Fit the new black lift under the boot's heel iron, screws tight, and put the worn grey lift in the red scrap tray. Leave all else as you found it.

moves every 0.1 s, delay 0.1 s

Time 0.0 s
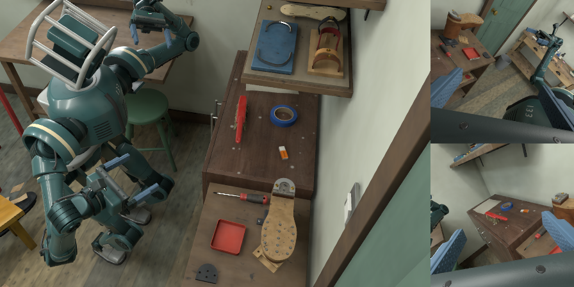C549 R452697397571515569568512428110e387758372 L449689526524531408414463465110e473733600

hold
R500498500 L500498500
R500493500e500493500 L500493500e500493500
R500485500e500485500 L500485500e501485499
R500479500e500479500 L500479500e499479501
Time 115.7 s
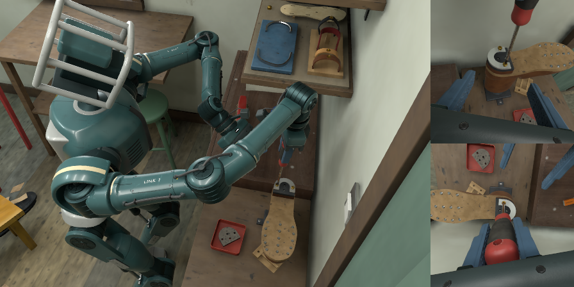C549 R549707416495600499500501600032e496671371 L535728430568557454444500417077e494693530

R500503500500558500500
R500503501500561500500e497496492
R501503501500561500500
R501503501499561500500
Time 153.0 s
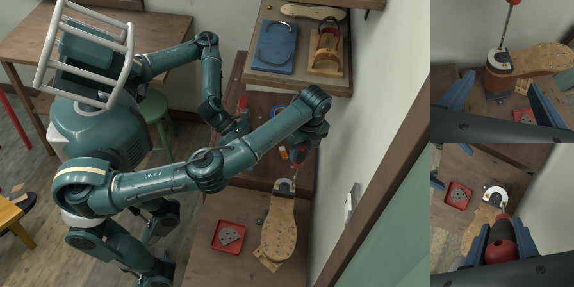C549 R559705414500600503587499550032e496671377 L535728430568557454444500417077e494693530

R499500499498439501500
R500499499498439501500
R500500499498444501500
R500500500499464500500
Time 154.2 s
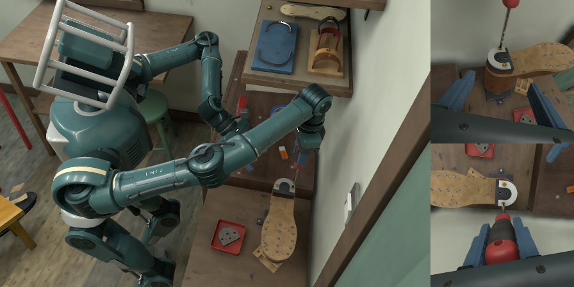C549 R559707414498600498500502600032e497672382 L535728430568557454444500417077e494693530

R500502501502558499500
R501502501502561500500e500497493
R501502501502561500500
R501502501502561500500
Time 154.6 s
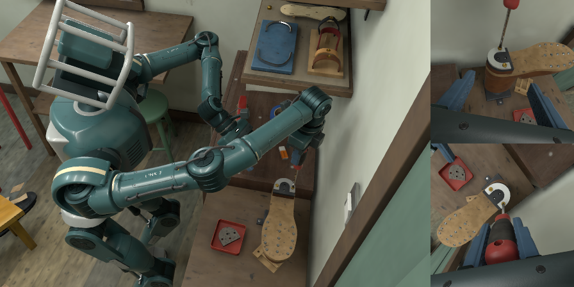C549 R559707414499600502574499567032e497672379 L535728430568557454444500417077e494693530

R500502500502560500500
R500502500502561500500
R500502500502561500500
R500502500502562500500
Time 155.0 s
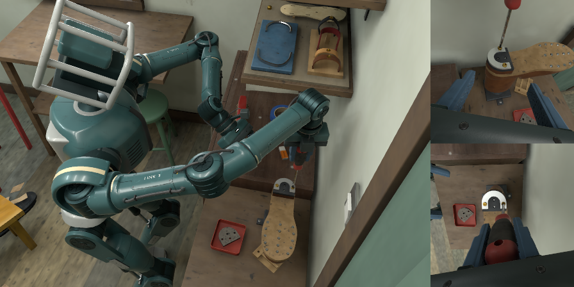C549 R560707414504600504599497485032e496671374 L535728430568557454444500417077e494693530

R500502500503562500500
R500502500503561500500
R500502501503560500500
R500502501502561500500
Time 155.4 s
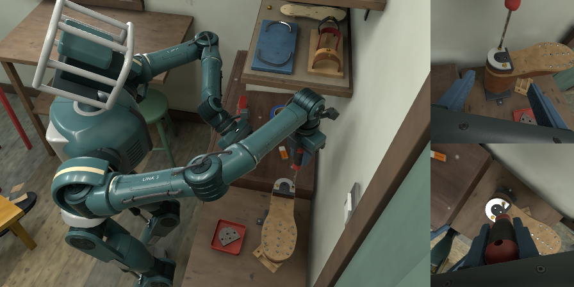C549 R560707414508600503551498414032e495669371 L535728430568557454444500417077e494693530

R500502501503562500500e498494504
R500502500503561500500
R500502500503560500500
R500502501503561499500
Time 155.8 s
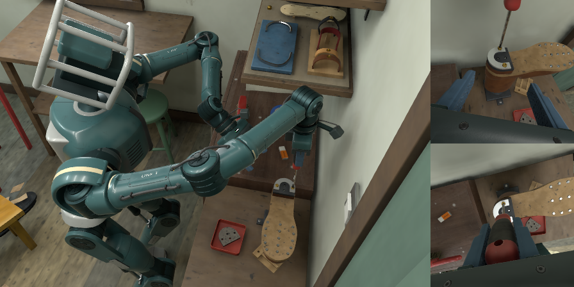C549 R560707414509600498465501406032e495667373 L535728430568557454444500417077e494693530

R500502501502562499500
R500502500502561499500
R500502500503561499500
R500501500503557499500
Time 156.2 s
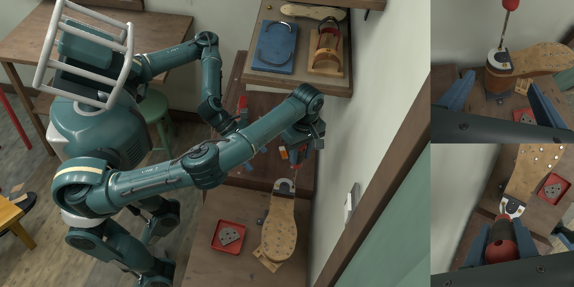C549 R560707414506600494405504468032e494666377 L535728430568557454444500417077e494693530

R500497500501536499500
R500493501500510500500
R501493500500478500500
R501497500499453500500
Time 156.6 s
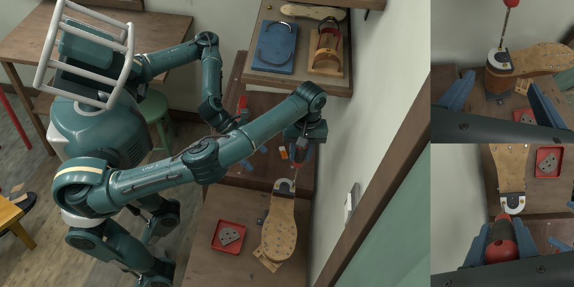C549 R560706414504600494400505505032e494666380 L535728430568557454444500417077e494693530

R501499500498442500500
R500499501498440501500
R500500501498439501500
R501500501498440501500
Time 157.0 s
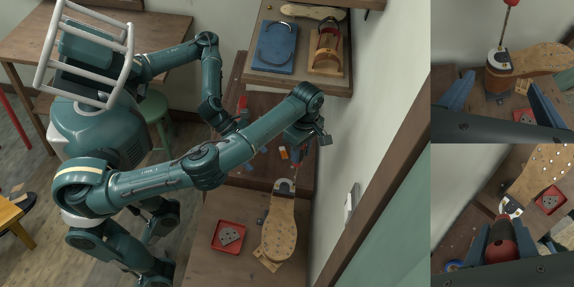C549 R560705414508600496429503429032e494666376 L535728430568557454444500417077e494693530

R500500501498440501500
R500500501498439501500
R500500501499439501500
R500500501499439501500
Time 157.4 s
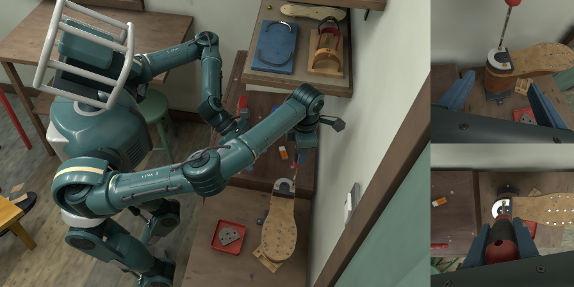C549 R560705414509600501510500400032e495667373 L535728430568557454444500417077e494693530

R499500501498439500500
R499499501498440500500
R499500500498439501500
R499500500498439501500
